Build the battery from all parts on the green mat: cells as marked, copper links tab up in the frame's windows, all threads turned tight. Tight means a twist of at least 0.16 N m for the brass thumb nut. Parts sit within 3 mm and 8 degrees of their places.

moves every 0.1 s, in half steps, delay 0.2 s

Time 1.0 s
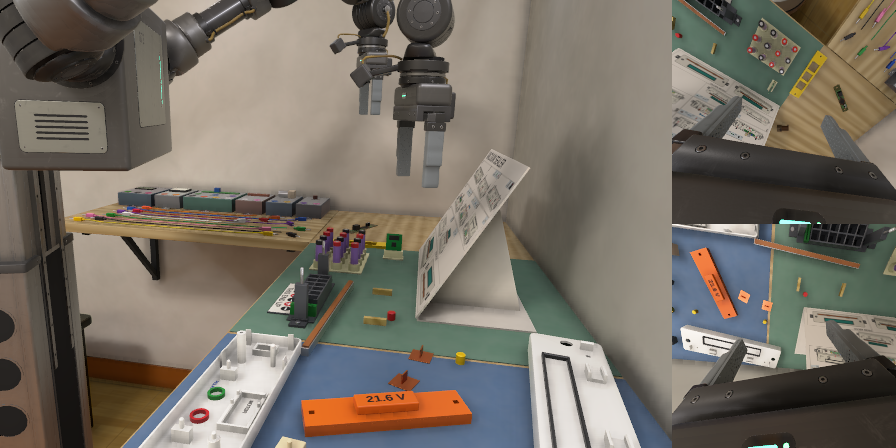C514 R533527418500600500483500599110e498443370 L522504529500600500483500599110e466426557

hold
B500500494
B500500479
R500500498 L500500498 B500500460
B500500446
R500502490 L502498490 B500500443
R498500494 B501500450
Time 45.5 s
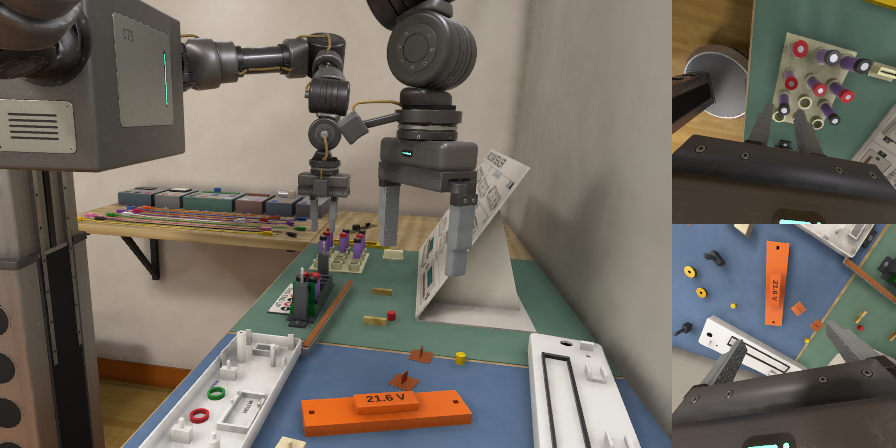C514 R528543376500600500452500588110e479450347 L498570510500600500598500483029e495469562

L500510500
L500520500
L500528500
L500528500
L500522500
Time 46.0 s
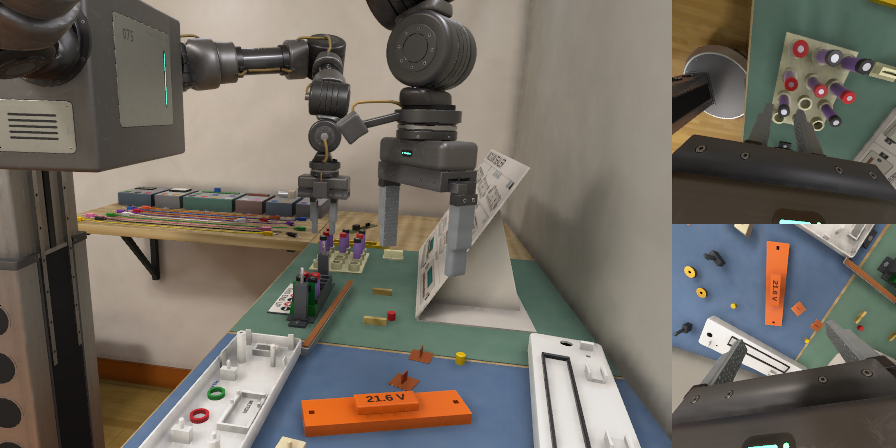C514 R528543376500600500452500588110e479450347 L498571510500600500598500483029e495470562

L502514500500500500482
Le502498494
L500504498
hold
hold
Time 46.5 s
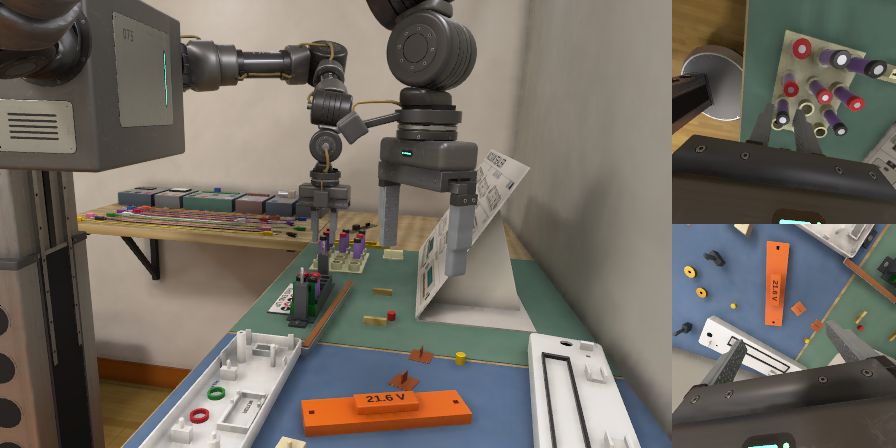C514 R528543376500600500452500588110e479450347 L498576510500600500598500483017e496473561

hold
L498500500500500500494
hold
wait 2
L500482500
L500462500
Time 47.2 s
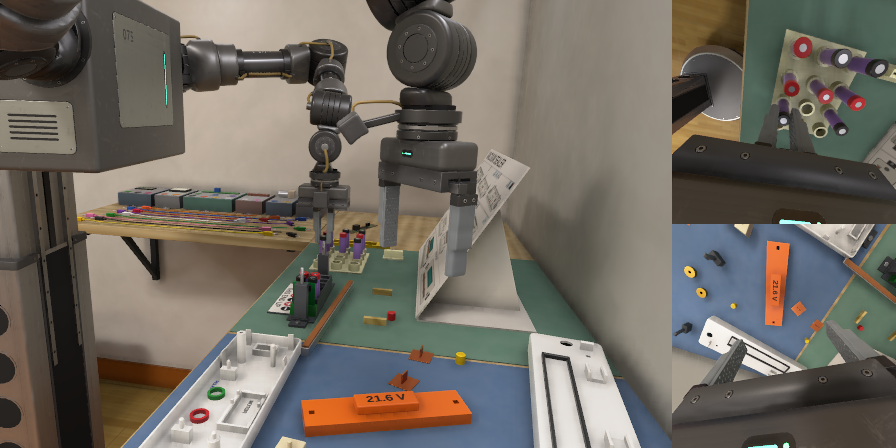C514 R528543376500600500452500588110e479450347 L498576510500600500598500483016e496473561

L500432494
L497414486
L497406462
L493408436e502424448
L490430408e515442415
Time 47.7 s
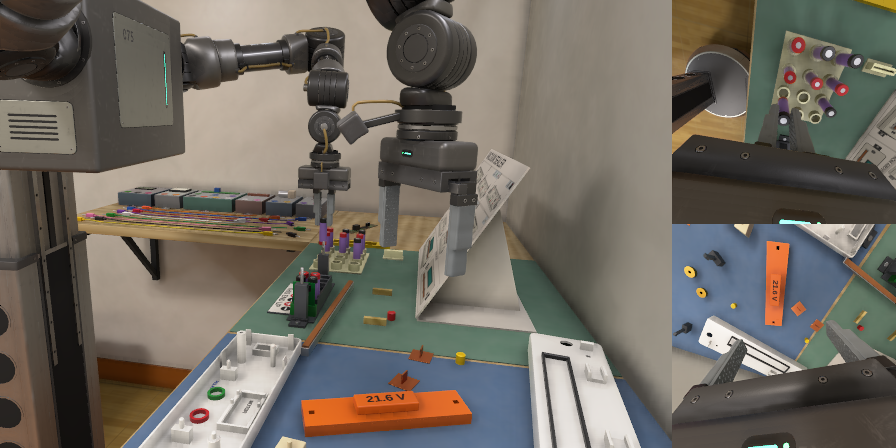C514 R528543376500600500452500588110e479450347 L498561508501600500598499483016e494462561

L490456390e520462397
L489480378e523486383
L489492374e519496379
L487500376e513504379
L487506376e507508382
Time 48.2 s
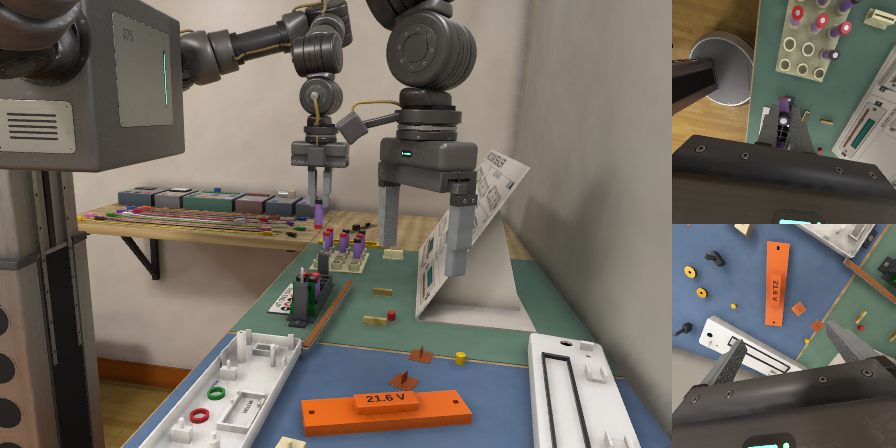C514 R528543376500600500452500588110e479450347 L496551486500600501598500483016e497454542

L487520378e503520382
L488534386e499532386
L490560408
L493574434
L497570466
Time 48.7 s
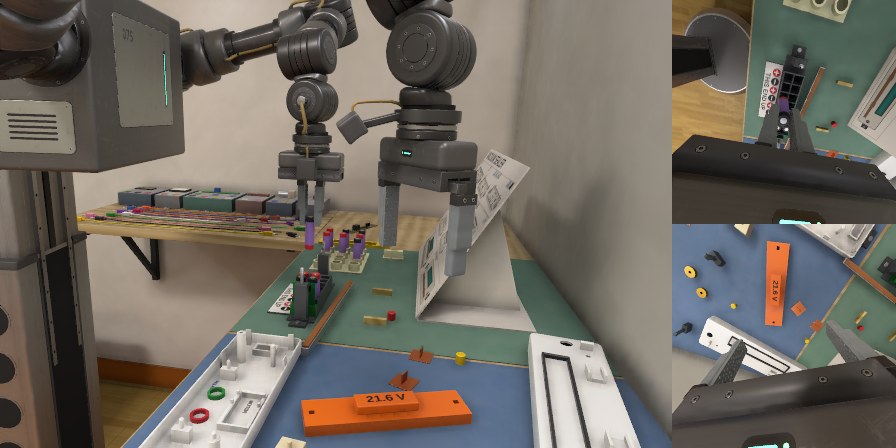C514 R528543376500600500452500588110e479450347 L493555457500600501598500483016e499457514

L499552486
L502528498
L500512500
hold
hold
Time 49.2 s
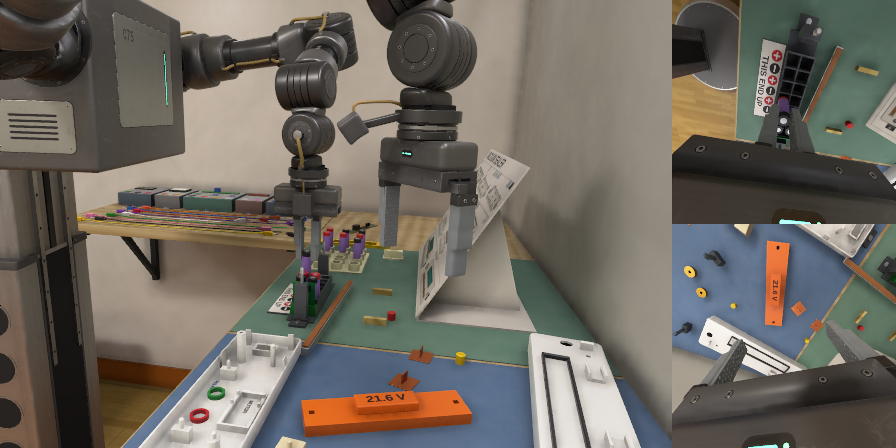C514 R528543376500600500452500588110e479450347 L492568451500600500598500483016e500469503

hold
L500504502500500498500
L500510502498500496500
L498516502
L498520502
L500526502
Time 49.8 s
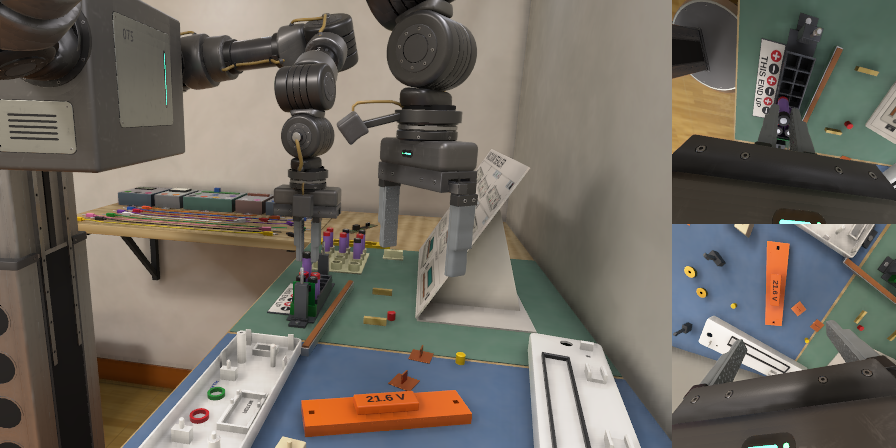C514 R528543376500600500452500588110e479450347 L492569451502600500598498482016e500470504

L500532500
L500528500
L500520500
L500510500
hold
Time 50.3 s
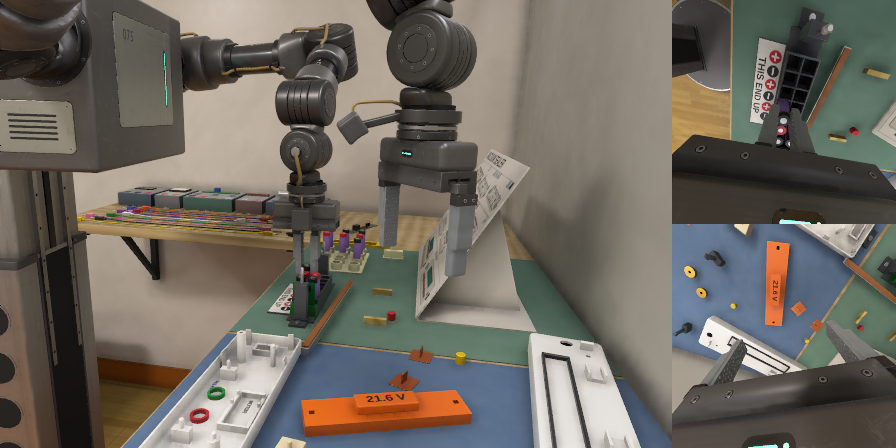C514 R528543376500600500452500588110e479450347 L492575451502600500598498483016e500474503

hold
hold
L500500500500500500510
L500500500500500500505
hold
hold
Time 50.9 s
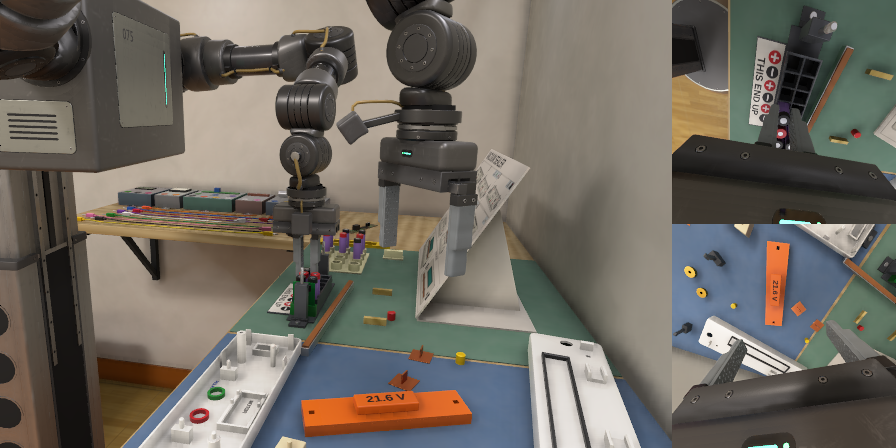C514 R528543376500600500452500588110e479450347 L492576451502600500598498483016e500475503

L498492500
L498474500e498476500
L504454512500504502500e499454514
L515436531502512502500e501442536
L526440559502524504500e505444564
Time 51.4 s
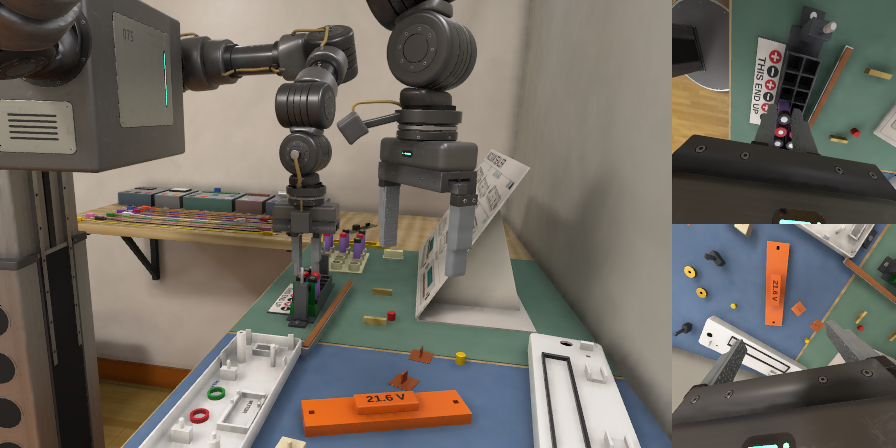C514 R528543376500600500452500588110e479450347 L492574451502600500598498483021e500474503

L539454585500534502500
L548474604500540502509
L550488610500542502500
L550496612500544502500
L552498610500546500500e492482596
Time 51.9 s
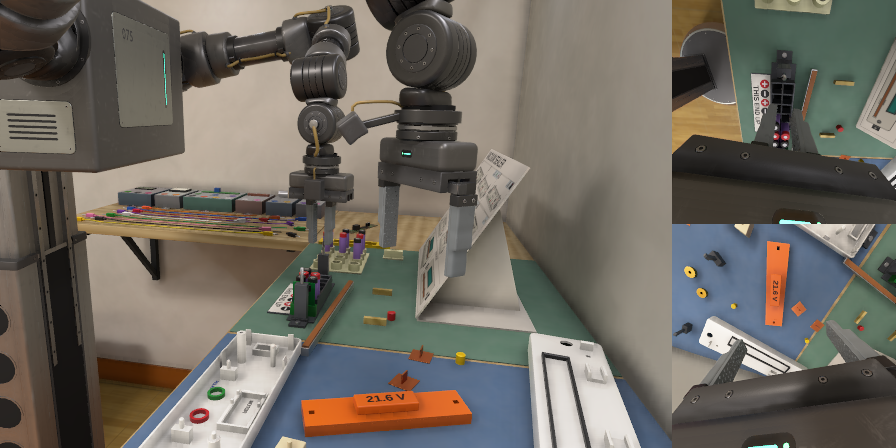C514 R528543376500600500452500588110e479450347 L500563468500600500592500460029e501462523

L552500610500546500500e488482591
L550504610502544500500
L548512604500542500500
L546522598500538500500
L537530577500530498500e492530556
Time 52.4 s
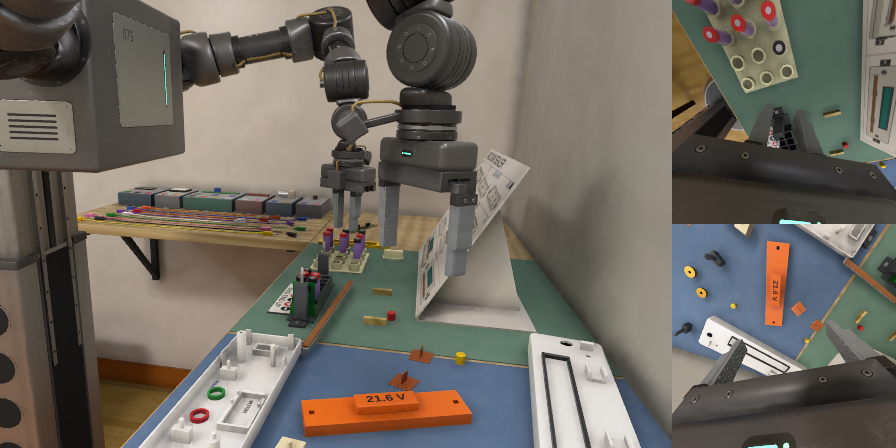C514 R528543376500600500452500588110e479450347 L511562491500600500574500433030e499459541

L522534547502520498500e498538538
L509528522
L502514506500504500500
hold
hold
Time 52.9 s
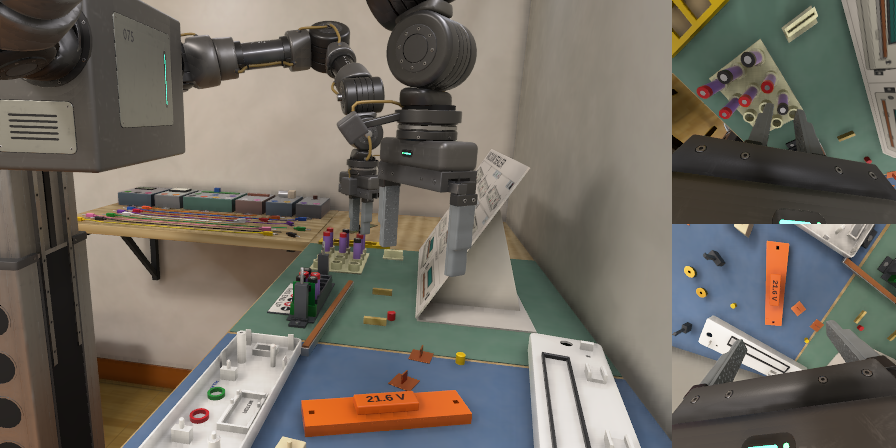C514 R528543376500600500452500588110e479450347 L519569507500600500557500418030e497465553

L500500500
L500502500
L500512500
L500520498
L498528500
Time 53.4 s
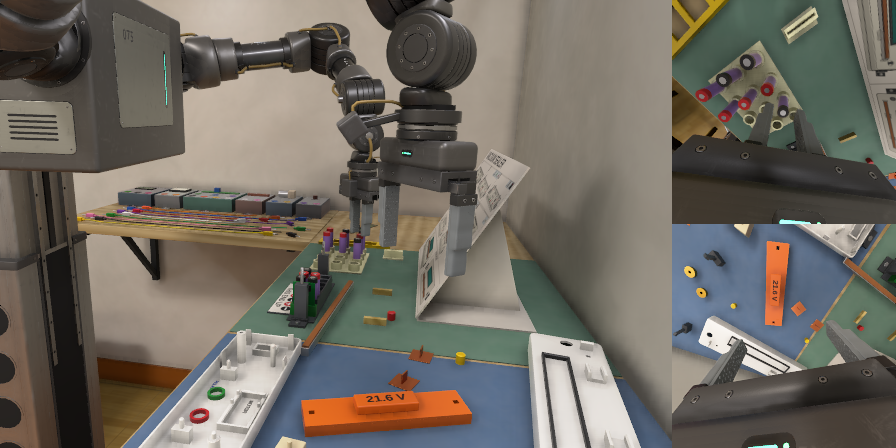C514 R528543376500600500452500588110e479450347 L519570507500600500557500418030e497465553

L500528500
L500524500
L500514500500500500482
L498508500
hold
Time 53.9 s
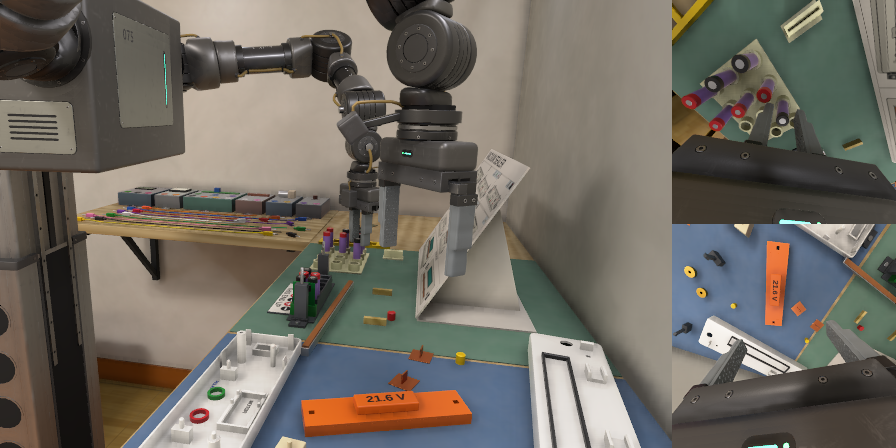C514 R528543376500600500452500588110e479450347 L519576507500600500557500418030e498470552

hold
L500500500
hold
L500500500500500500494
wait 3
L500482500
L500462498
L495434486
L489422470e493442486
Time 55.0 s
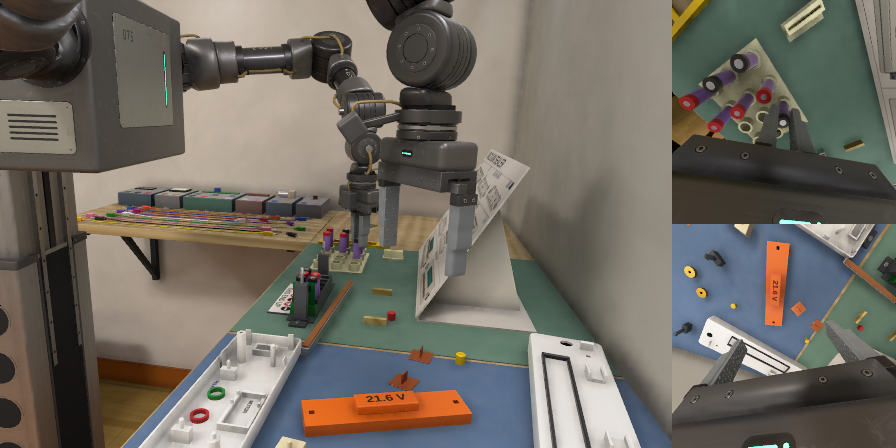C514 R528543376500600500452500588110e479450347 L519574507500600500557500418015e498468553

L478426439e500444458
L468444411
L460468388
L459486384
L459496380500500500500
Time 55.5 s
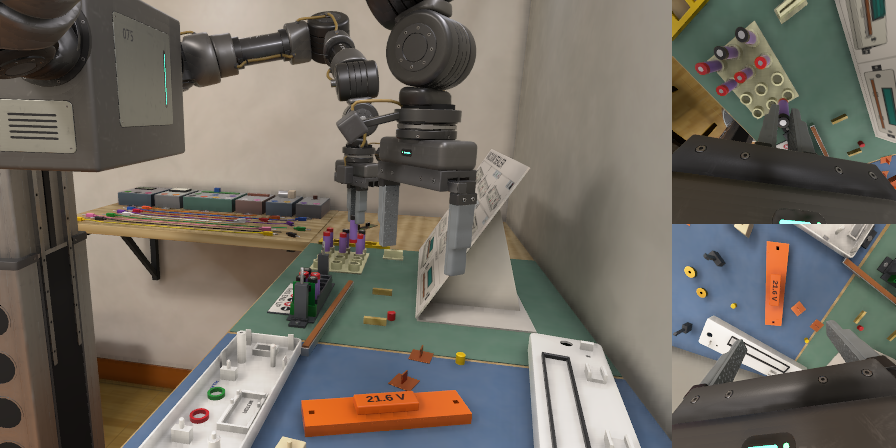C514 R528543376500600499452501588110e479450347 L514559495500600500557500418015e499458543

L459500380e508504390
L457504380e502504388
L457510382
L462522391
L468536407
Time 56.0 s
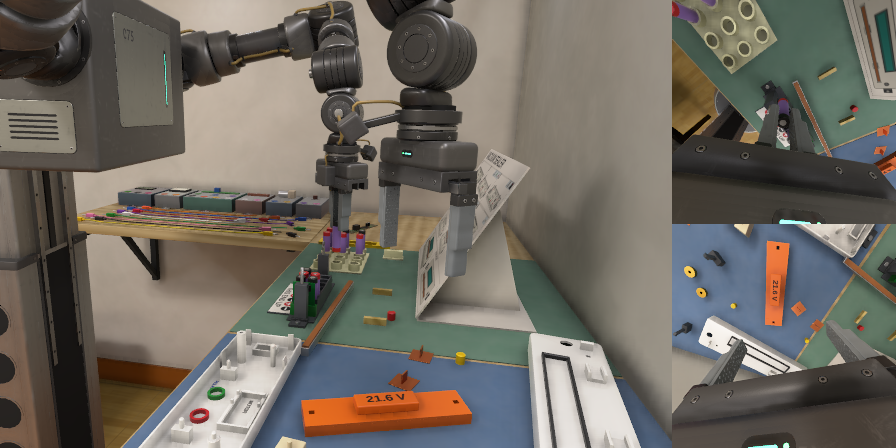C514 R528543376500600499452500588110e479450347 L506559469500600500557500418015e500459522

L478544439
L489540468
L496526492
hold
L500502502
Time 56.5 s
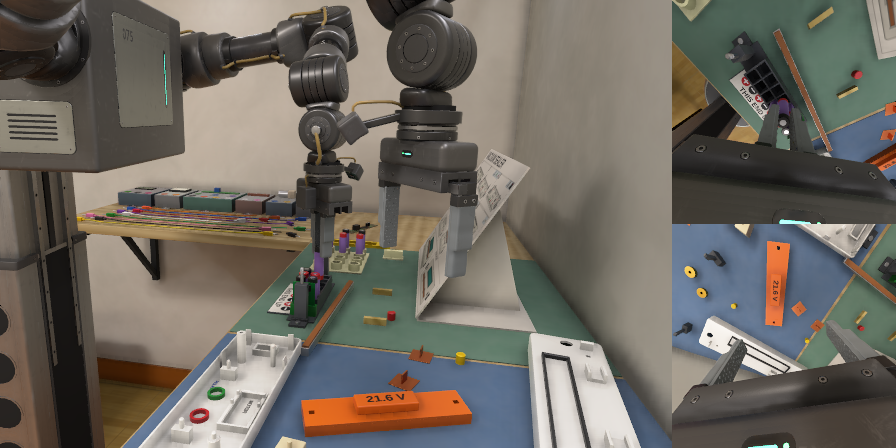C514 R528543376500600500452500588110e479450347 L499566450500600500557500418015e499466503

hold
hold
L500506500
L500512500
L498516500498500500500
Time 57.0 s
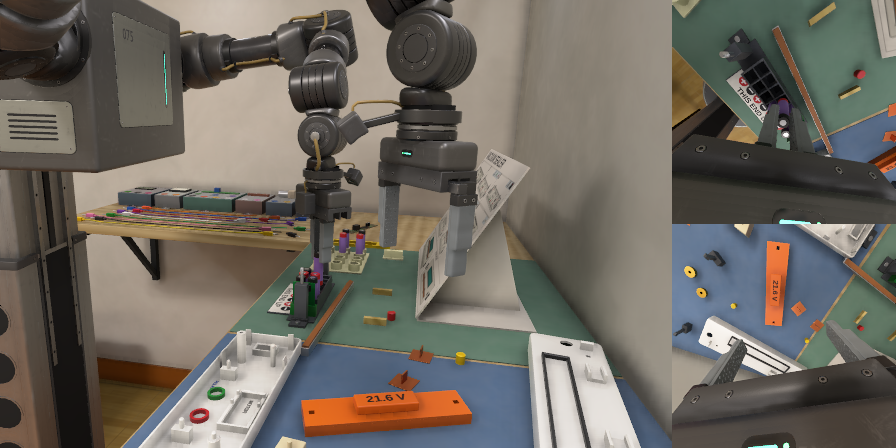C514 R528543376500600500452500588110e479450347 L499568450500600500557500418015e499468503

L500518500
L500524500
L500532500
L500530500
L500522500
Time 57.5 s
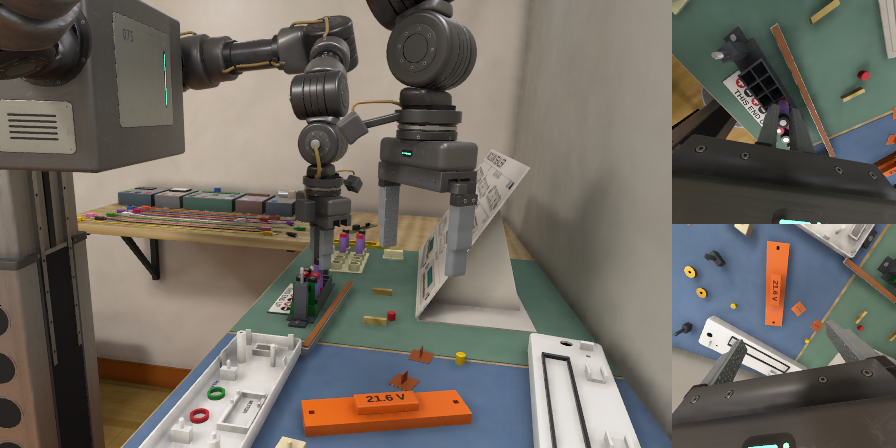C514 R528543376500600500452500588110e479450347 L499572450500600499557499418015e500472503

L500510500
hold
hold
L500502500500500500510
L500502500500500500505
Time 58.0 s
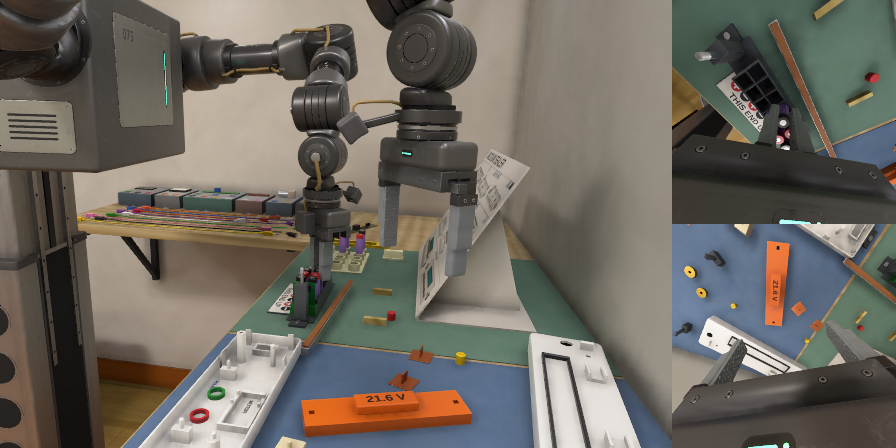C514 R528543376500600500452500588110e479450347 L499576450500600499557499418015e500474503

hold
hold
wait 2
L500490500
L498474502
L500454512500496500500e498460512
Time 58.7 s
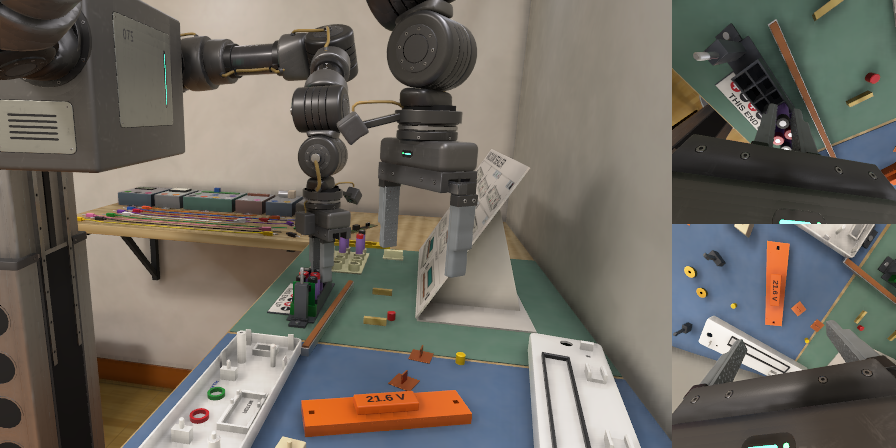C514 R528543376500600500452500588110e479450347 L499576450500600499557499418020e500474503

L505440530502490500500
L508440556502482500500
L513454584500472500500
L516472605500466500509
L519486615500462502500
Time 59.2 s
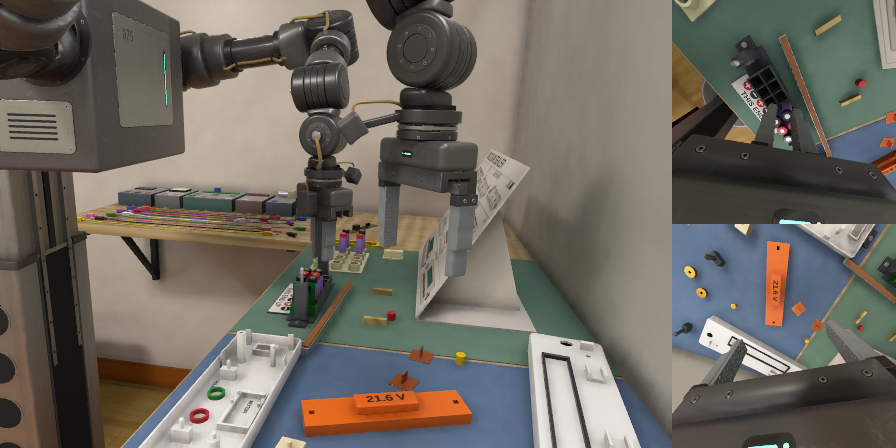C514 R528543376500600500452500588110e479450347 L500565457501600500563500423020e501465512

L519494617500462502500e498490610
L516498613500462502500
L516500613502464500500
L516500613502464500500
L519502615502462500500
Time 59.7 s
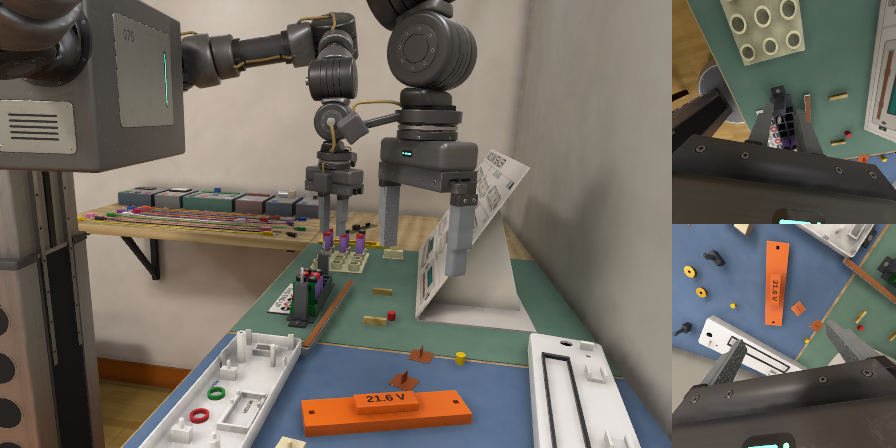C514 R528543376500600500452500588110e479450347 L504562481500600500582500443029e501463534

L519504615500462500500
L518512609500464500500e470506595
L516522599500468500500e471512579
L511530576500474500500
L506532548500484500500
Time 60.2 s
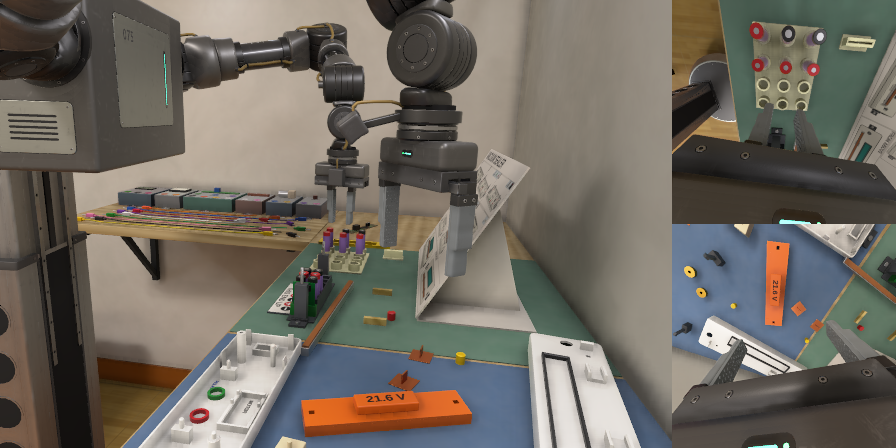C514 R528543376500600500452500588110e479450347 L508564510500600500596500473029e494464563

L503526520
L502514506502498500500
hold
hold
hold
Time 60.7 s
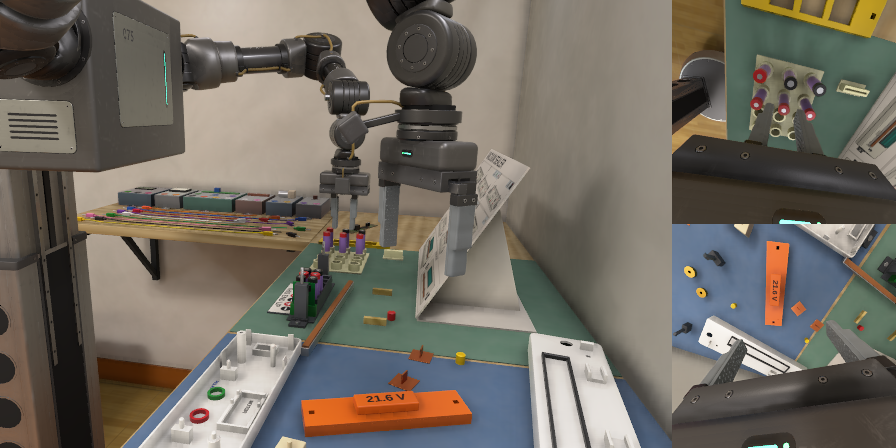C514 R528543376500600500452500588110e479450347 L510570518500600500598500482029e492468567

L500510500
L500520500
L500530500
L500530498
L500522500
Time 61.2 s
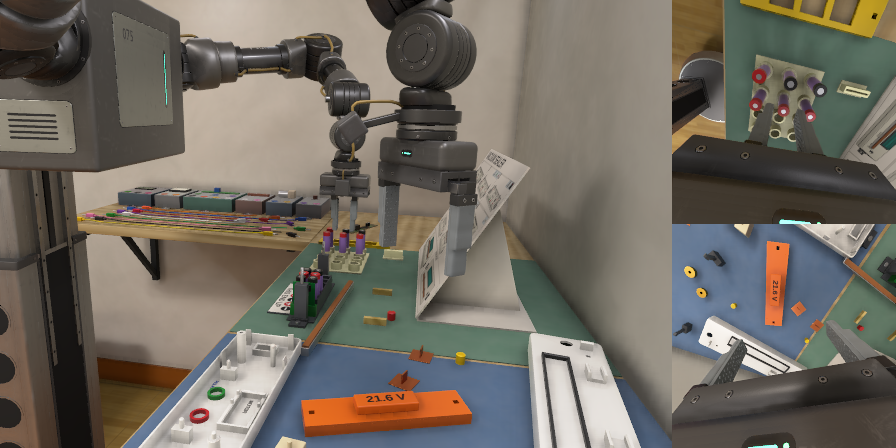C514 R528543376500600500452500588110e479450347 L509571518500600500598500482029e493469567

L498514500498500498482
hold
L500504500
L500502500500500500500
hold
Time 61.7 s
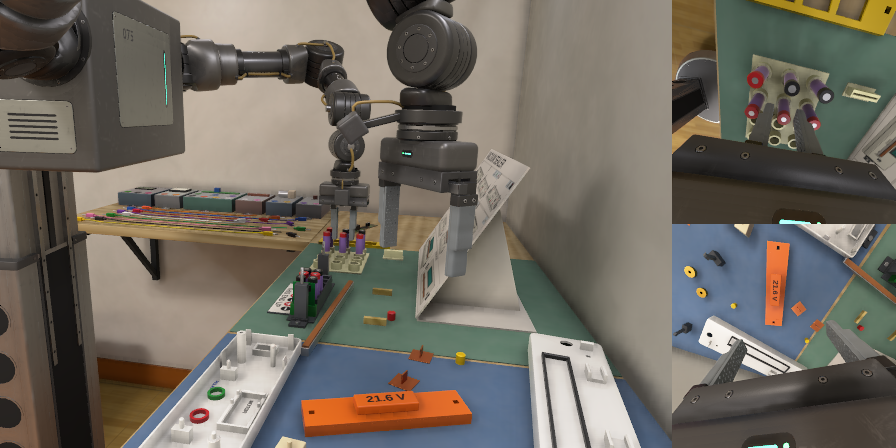C514 R528543376500600500452500588110e479450347 L509576518500600500598499482017e493473567

hold
L500502500500500500494
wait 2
L500482500
L500460498
L500428492
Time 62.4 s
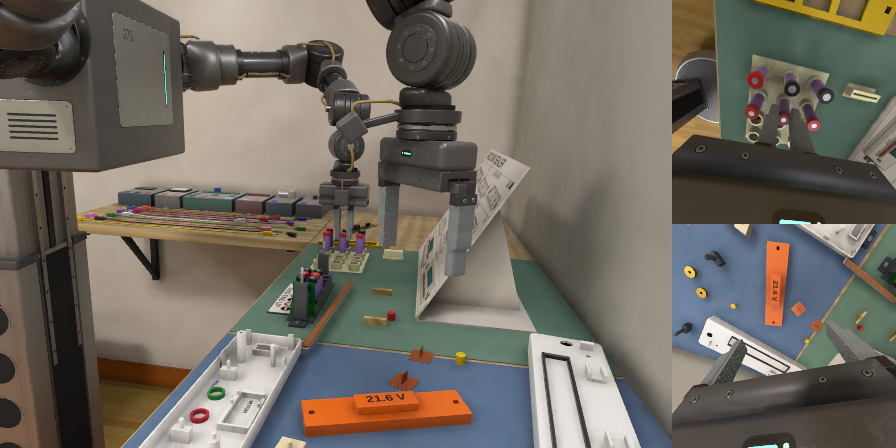C514 R528543376500600500452500588110e479450347 L509576518500600500598500482016e493473567

L495408482e492432492
L488402456e499428470
L481410431e508434446
L474436403e519452423
L472460387
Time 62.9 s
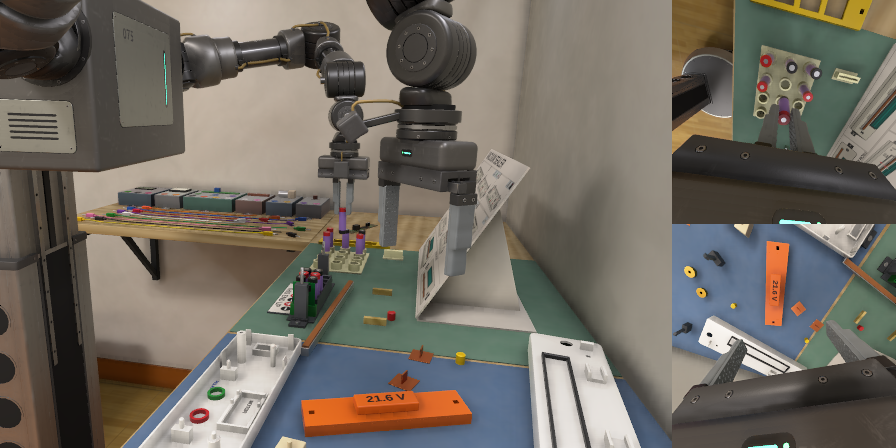C514 R528543376500600499452501588110e479450347 L508556511501600500598499482016e492459563

L467482377
L467492375
L467500373
L467506375e515504375
L469516377
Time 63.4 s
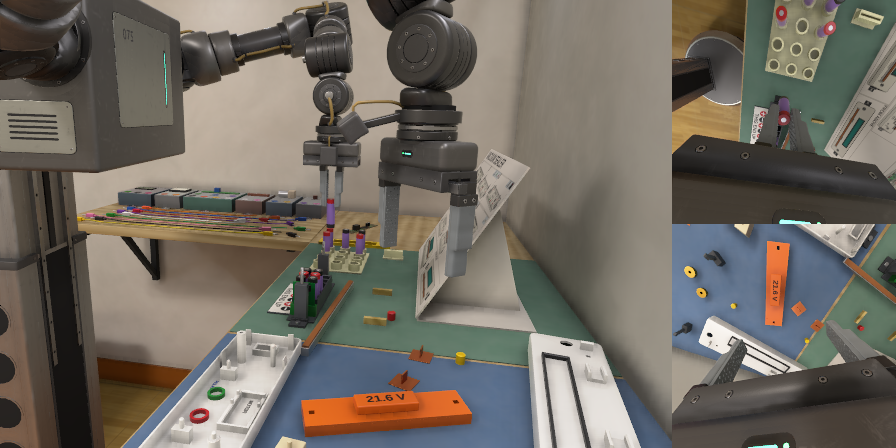C514 R528543376500600500452500588110e479450347 L501550486500600500598500482016e497455544

L469532383500500500500
L474556403
L479576429
L490572460
L495556484
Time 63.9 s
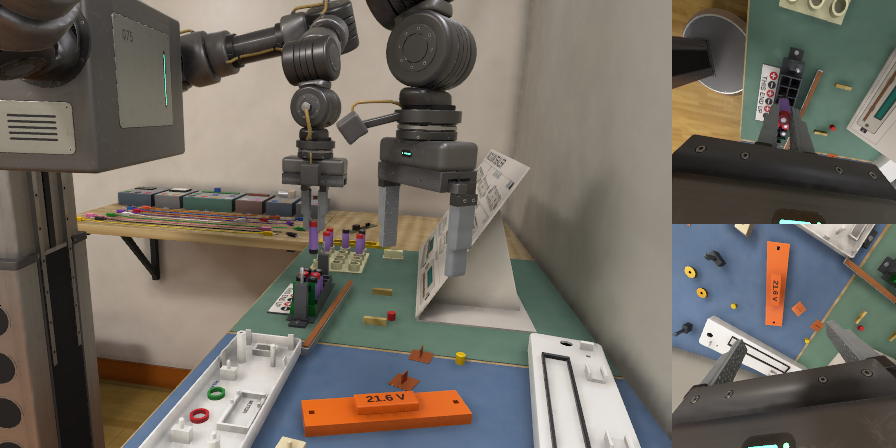C514 R528543376500600500452500588110e479450347 L494560458500600501598500483016e500463512

L500530498
hold
hold
hold
L500504500
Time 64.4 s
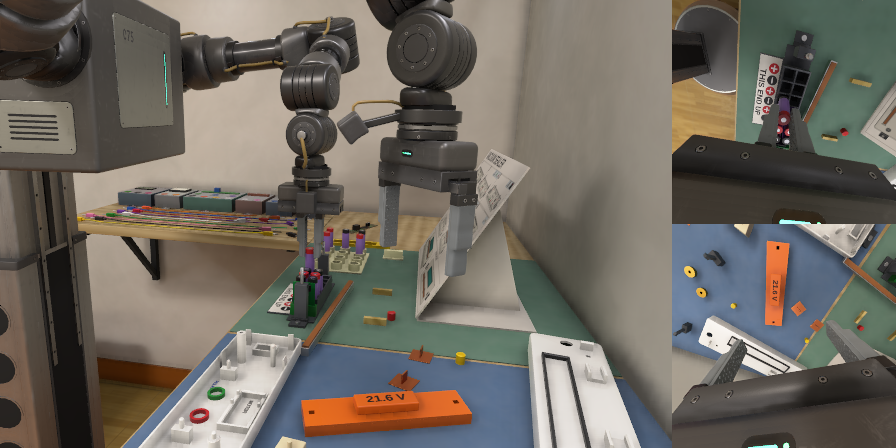C514 R528543376500600500452500588110e479450347 L493568456500600500598500483016e501470509

L498512500
L498518500498500502500e500508496
L500520500e500510496
L502524502
L500530502
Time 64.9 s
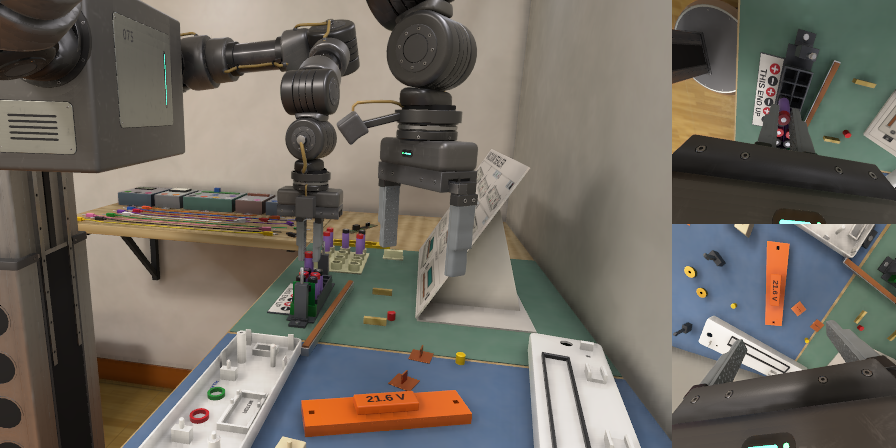C514 R528543376500600500452500588110e479450347 L493570456500600500598500482016e501471508

L500528502
L498520500
L500510500
hold
hold
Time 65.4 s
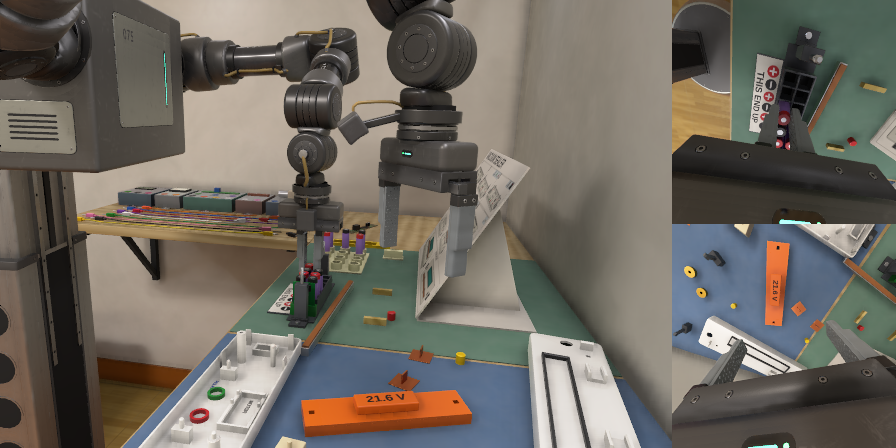C514 R528543376500600500452500588110e479450347 L493576456499600499598501482016e501475508

L500500500500500500510
L500500500500500500505
hold
hold
L498498500
L498482500
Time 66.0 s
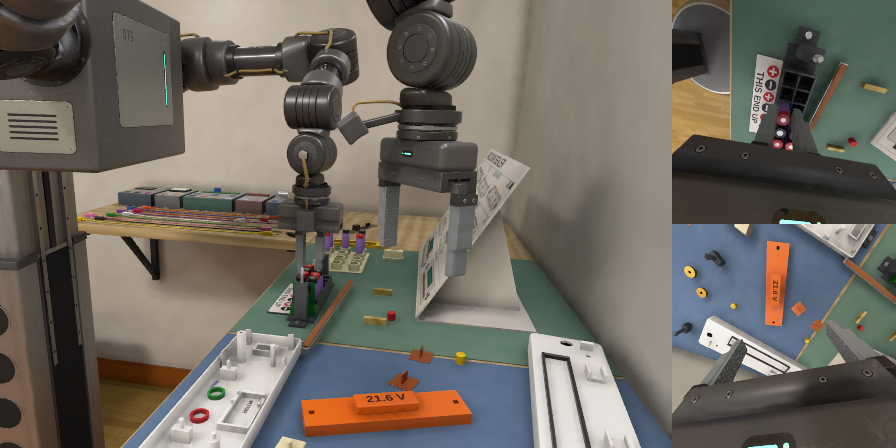C514 R528543376500600500452500588110e479450347 L493576456499600500598501482021e501475508

L502462504500502500500
L513442526500510498500
L522434551502518498500
L535446583502530500500
L544466604500538500509
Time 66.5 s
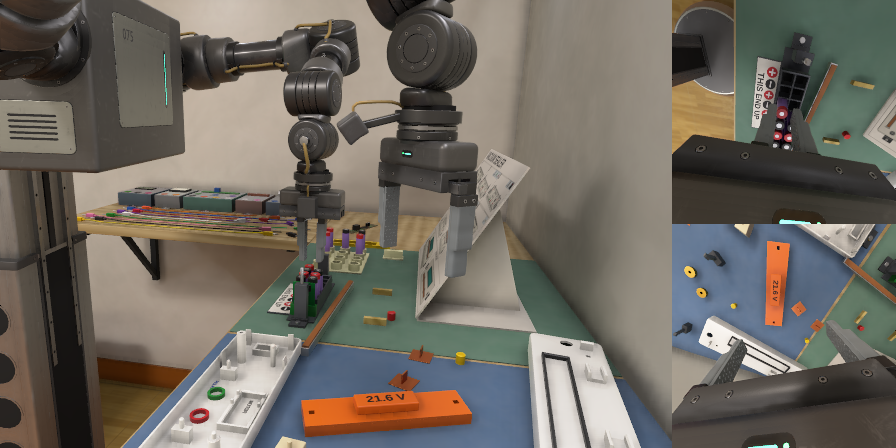C514 R528543376500600500452500588110e479450347 L495567460500600500597500477021e501468513

L551486616500542502500e496470610
L553494618500542500500e490474606
L553498618500542500500
L551500616500544500500
L551502616500544500500
